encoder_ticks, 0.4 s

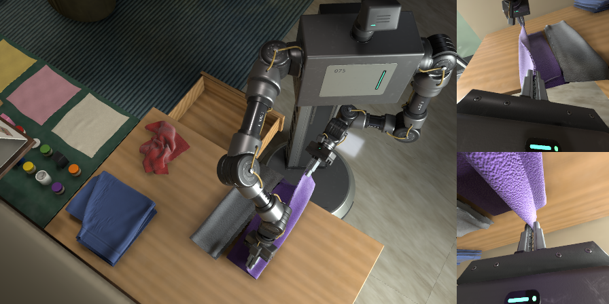R joints 84 23 -138 85 -48 -39 -160, 606 -353 882, 49 -37 -79, 67 74 7, 4. L joints 8 7 -107 103 69 -28 -29, 262 -114 905, 73 -59 -36, -68 -59 -43, 3. Torso joints 878. Base. Camera 965 -400 2482, -46 -1 -89, 2 100 -3
3000,2308,483,3010,1499,1605,226,4,2143,2132,833,3217,2828,1735,1722,3,878,0,0,2048

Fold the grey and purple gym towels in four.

2974,2339,505,3013,1512,1573,198,4,2130,2099,817,3155,2832,1748,1562,0,878,0,0,2048
